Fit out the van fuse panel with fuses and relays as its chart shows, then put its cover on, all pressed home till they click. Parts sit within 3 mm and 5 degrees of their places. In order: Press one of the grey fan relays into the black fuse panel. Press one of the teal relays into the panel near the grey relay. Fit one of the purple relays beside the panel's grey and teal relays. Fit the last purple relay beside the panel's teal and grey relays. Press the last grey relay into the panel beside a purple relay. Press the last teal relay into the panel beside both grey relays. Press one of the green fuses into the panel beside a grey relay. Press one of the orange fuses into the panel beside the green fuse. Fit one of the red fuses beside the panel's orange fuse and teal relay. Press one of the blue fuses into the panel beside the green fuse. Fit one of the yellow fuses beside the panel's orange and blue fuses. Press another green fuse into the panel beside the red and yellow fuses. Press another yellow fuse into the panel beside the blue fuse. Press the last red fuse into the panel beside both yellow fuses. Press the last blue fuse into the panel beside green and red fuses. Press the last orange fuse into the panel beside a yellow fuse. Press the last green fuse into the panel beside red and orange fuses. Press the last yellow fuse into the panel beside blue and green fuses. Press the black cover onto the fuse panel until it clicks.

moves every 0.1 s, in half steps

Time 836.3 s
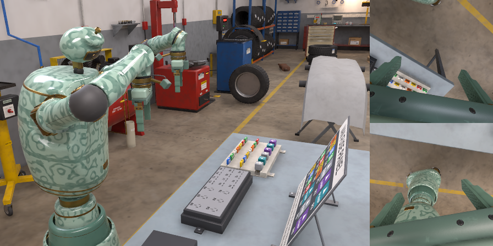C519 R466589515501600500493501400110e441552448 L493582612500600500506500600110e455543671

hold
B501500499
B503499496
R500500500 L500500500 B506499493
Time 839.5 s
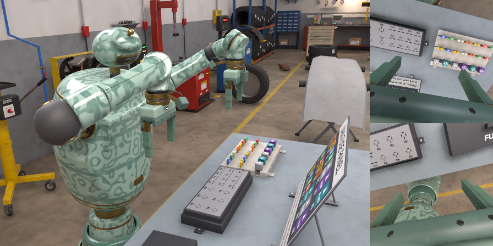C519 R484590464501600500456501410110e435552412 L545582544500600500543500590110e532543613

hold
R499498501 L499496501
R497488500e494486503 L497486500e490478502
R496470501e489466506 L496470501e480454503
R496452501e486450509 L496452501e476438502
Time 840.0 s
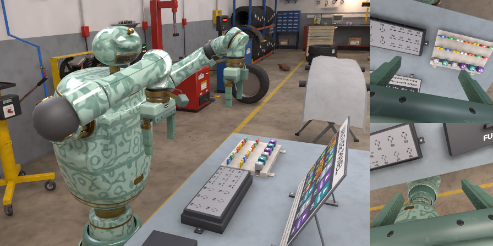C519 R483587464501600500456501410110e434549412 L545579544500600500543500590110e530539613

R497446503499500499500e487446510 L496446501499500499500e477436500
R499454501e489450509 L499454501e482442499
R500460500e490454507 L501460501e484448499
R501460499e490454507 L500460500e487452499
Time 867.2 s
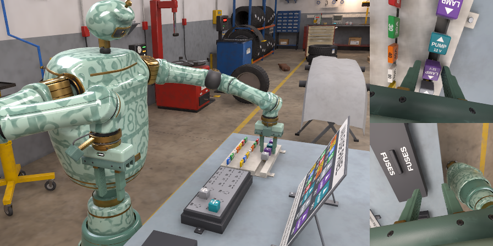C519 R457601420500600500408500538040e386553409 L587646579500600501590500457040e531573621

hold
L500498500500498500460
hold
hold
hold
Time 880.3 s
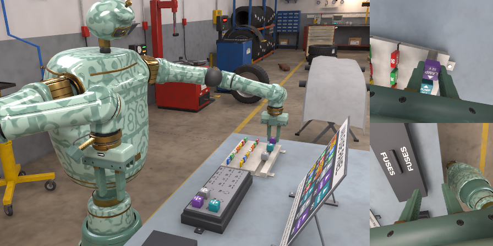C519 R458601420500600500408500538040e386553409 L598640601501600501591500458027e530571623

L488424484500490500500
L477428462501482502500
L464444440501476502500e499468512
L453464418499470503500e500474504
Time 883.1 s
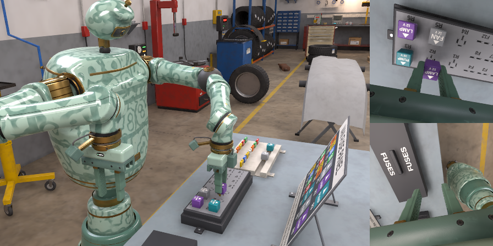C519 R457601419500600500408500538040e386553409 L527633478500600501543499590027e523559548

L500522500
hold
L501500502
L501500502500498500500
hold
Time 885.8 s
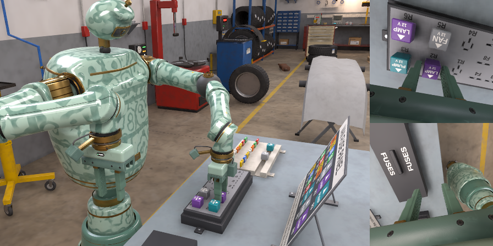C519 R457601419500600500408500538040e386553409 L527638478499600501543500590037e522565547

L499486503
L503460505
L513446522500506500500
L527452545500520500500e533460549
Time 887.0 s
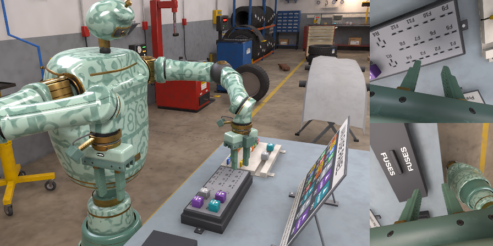C519 R457601419500600500408500538040e386553409 L548628512500600500585500552040e536559580

L547504577500538500500
L547504577502540499500
L546504575502538499500
L546502575500538500500
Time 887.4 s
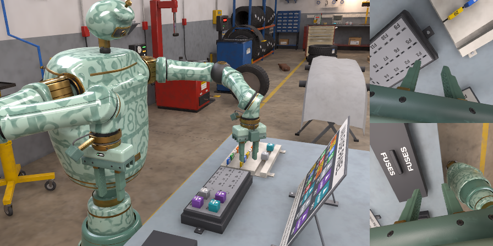C519 R457601419500600500408500538040e386553409 L557629528500600501596500527040e537561594

L547502577500538500500
L546504580500540500500
L547504577500540500500
L546504575502538499500
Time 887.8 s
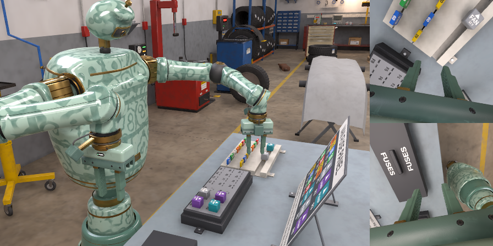C519 R457601419500600500408500538040e386553409 L567630544500600501600500498040e536564607

L547502577502538499500
L547504577500538500500
L547508577500540500500
L545516574500538500500
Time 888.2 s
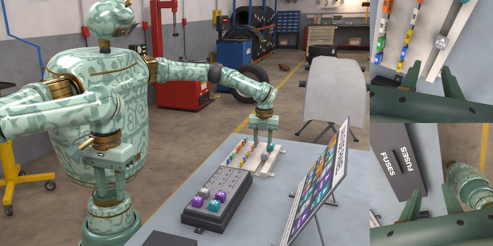C519 R457601420500600500408500538040e386553409 L577631560500600501595500470040e534566615

L536528560500532500500
L524540540499522498500
L512536521501512497500
L502520508
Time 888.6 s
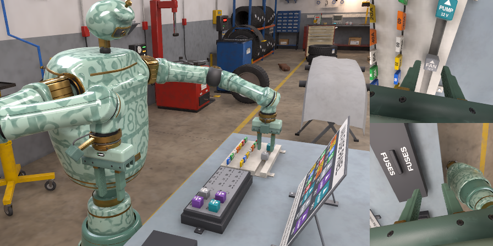C519 R458601420500600500408500538040e386553409 L582638567500600501590500457040e532570618

L498504501
hold
hold
L500512500
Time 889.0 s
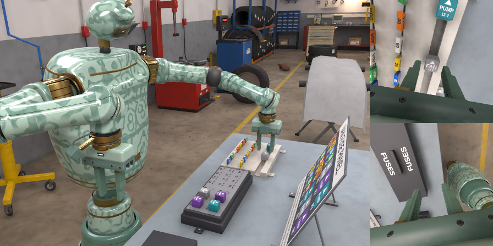C519 R457601419500600500408500538040e386553409 L581639568501600501590500457040e532570618

L502524499
L500530500
L500526500
L497518499
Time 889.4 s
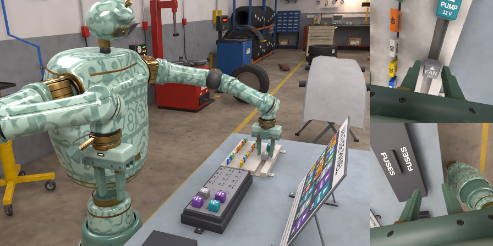C519 R458601419500600500408500538040e386553409 L581645567500600501590500457040e532573617

L499510498e501498497
L500504500
hold
hold
L498498501498500501460
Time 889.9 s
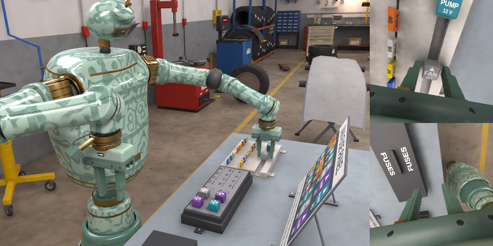C519 R457601419500600500408500538040e386553409 L582646567501600501590500457040e532573616

hold
hold
hold
L500494500
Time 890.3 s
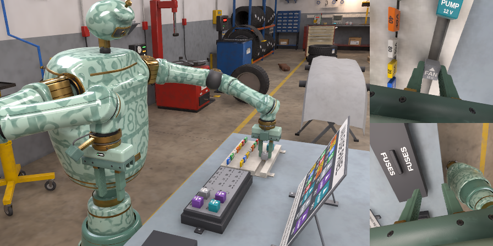C519 R457601419500600500408500538040e386553409 L581645567500600501590500457027e532573617

L500472500
L499444498500502500500
L493428490500510500500
L484424477500520500500
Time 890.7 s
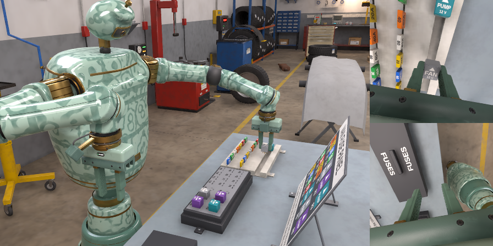C519 R457601420500600500408500538040e386553409 L581634566501600500588500453027e532569618

L473438460502530499500
L463454443500538500500
L456472433501540502500
L454484429501540502500
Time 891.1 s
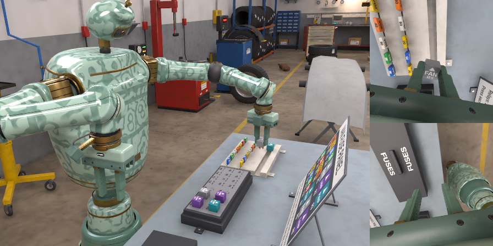C519 R457601419500600500408500538040e386553409 L573626554501600501573500432027e534565615

L453494427500540500500
L453496427500540500500
L452496430500540500500
L451496428498540501500
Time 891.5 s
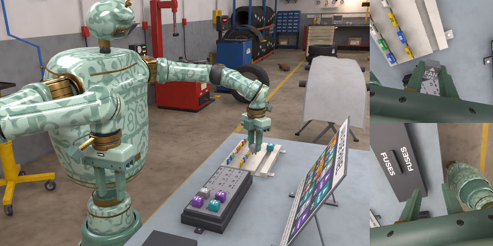C519 R458601419500600500408500538040e386553409 L563625539501600501550500413027e536566606

L453498427498540501500
L453498427500540500500e506498444
L454496429500540500500
L453494427500540500500
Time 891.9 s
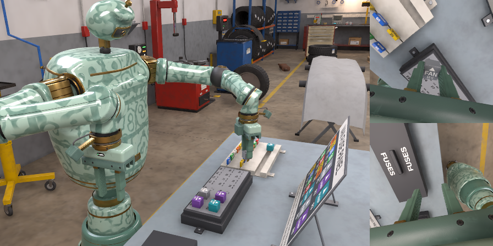C519 R457601419500600500408500538040e386553409 L554625524501600501523501403027e537566595

L453496427498540501500
L453496427498540501500
L453496427498540501500
L451496428500540500500
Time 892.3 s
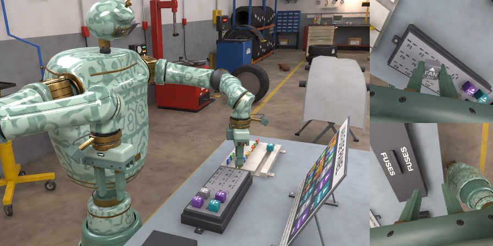C519 R458601419500600500408500538040e386553409 L544624508500600501494501400027e536567581

L452498430500538500500
L455502431499538498500
L456516433497540499500
L462532441498538501500
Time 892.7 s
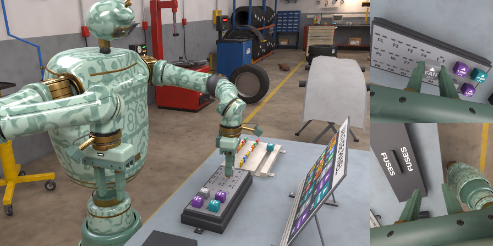C519 R457601419500600500408500538040e386553409 L535626494501600501466501406027e532570567

L474544461498526501500
L487548482499514498500
L496532497
L500512500
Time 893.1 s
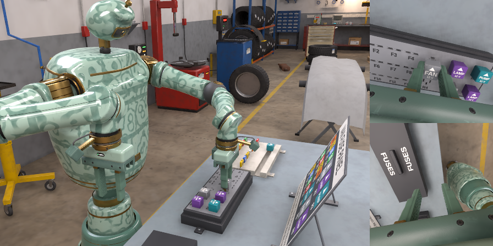C519 R458601419500600500408500538040e386553409 L533634490501600500457501410027e529576562

hold
hold
L500504500
L502510499
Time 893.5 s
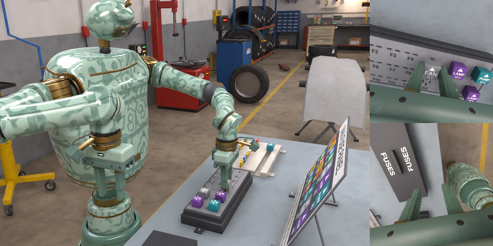C519 R457601419500600500408500538040e386553409 L533635490501600500458501409027e528576562

L500512500
L500512500
L500514500
L500518500
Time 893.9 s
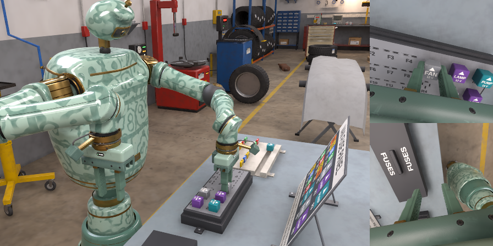C519 R457601420500600500408500538040e386553409 L533637490501600500457501410027e528577561

L500522500
L500526500
hold
L501512502
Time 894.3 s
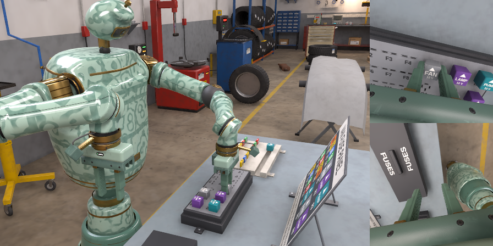C519 R457601420500600500408500538040e386553409 L533639490501600500457501410027e527579561

L501506502
L498498501
L498496501
hold
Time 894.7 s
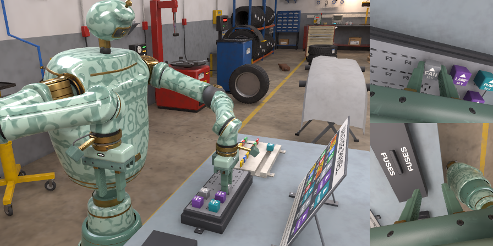C519 R458601419500600500408500538040e386553409 L533639490501600500457501410027e527579561

hold
L500496500498500501510
hold
L499498503500500500500
hold
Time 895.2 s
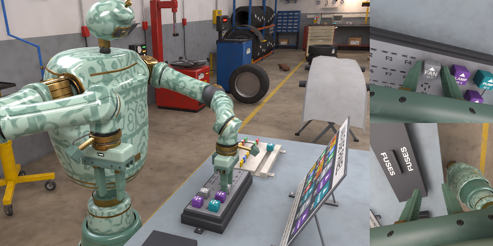C519 R457601419500600500408500538040e386553409 L533638490501600500457500410037e528579562

L501496502
L502472504
L505450511500498500500
L519446535500486500500
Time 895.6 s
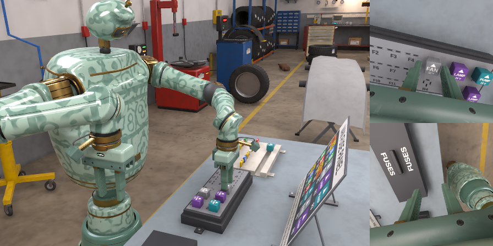C519 R457601419500600500408500538040e386553409 L533633491501600500458500409037e529576563

L537458562500474500500
L549476581500466500500
L551492586501462502503
L552500588503460501500
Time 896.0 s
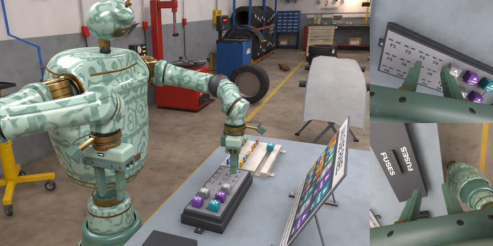C519 R458601420500600500408500538040e386553409 L542627505501600499479500402040e535571577

L552502588503460501500
L550504587500462500500
L550504587500462500500
L552504588500460500500
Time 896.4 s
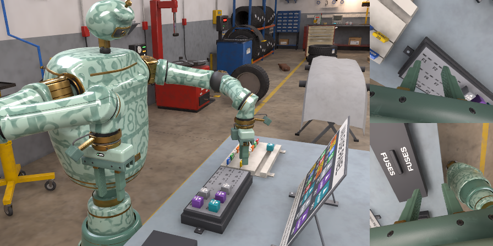C519 R457601419500600500408500538040e386553409 L553628523501600500507500400040e536570594

L552504588503460501500
L551504586503462501500
L550502587500462500500
L550502587500462500500
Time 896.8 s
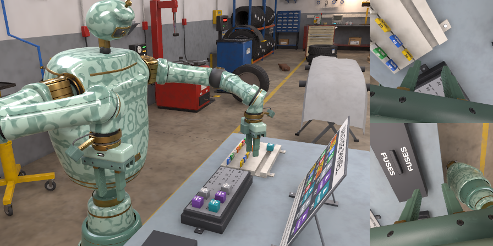C519 R457601419500600500408500538040e386553409 L564629541501600500535500406040e535569608

L551504586500460500500
L550504584500460500500
L552504588500460500500
L551502586502462499500
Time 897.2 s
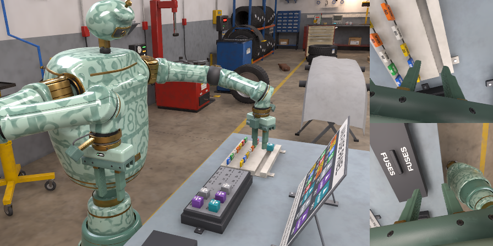C519 R457601419500600500408500538040e386553409 L574630559500600500560500420040e533568618

L551502586502462499500
L551504586500462500500
L551506586499462498500
L548512583501462497500e495496516
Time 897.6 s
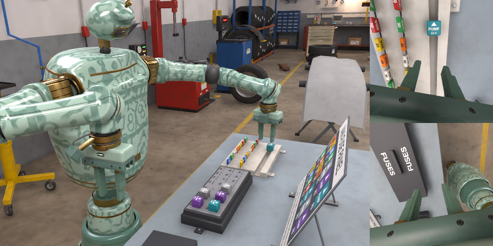C519 R457601419500600500408500538040e386553409 L585631578500600500580500440040e530568624

L544520576502464499500e498498505
L532532556500474500500
L519542533500484500500
L507530514
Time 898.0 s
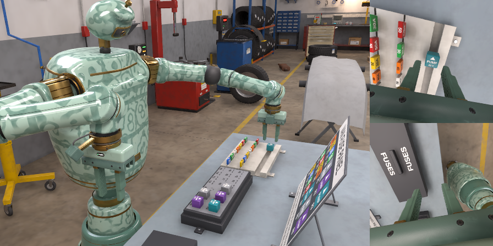C519 R458601419500600500408500538040e386553409 L592637590500600500590500457040e530570624

hold
hold
hold
L499512498
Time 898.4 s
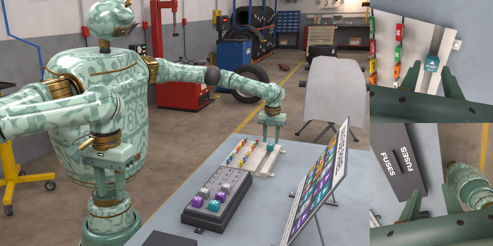C519 R457601419500600500408500538040e386553409 L592639590500600501590500457040e530570624

L499526498
L499530498
L500526500501500497500
L500518500
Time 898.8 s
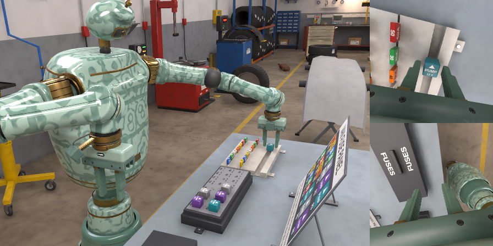C519 R458601419500600500408500538040e386553409 L592644590501600501590500457040e530573623

L498510501
hold
hold
L500500500
L500500500500500500460
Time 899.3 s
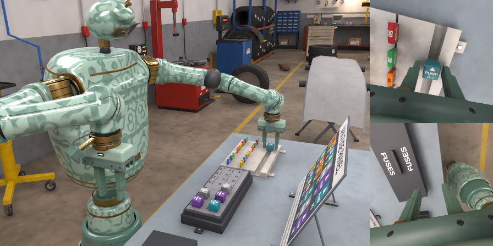C519 R457601419500600500408500538040e386553409 L592646590501600501590499457040e530573623

hold
hold
hold
L498484501
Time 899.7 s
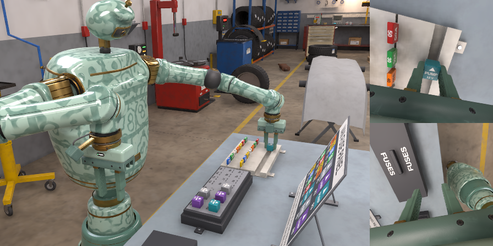C519 R457601419500600500408500538040e386553409 L592646590501600501590499457027e530573623

L500460500
L496436496500504500500
L489424487500510500500
L476430469500520500500
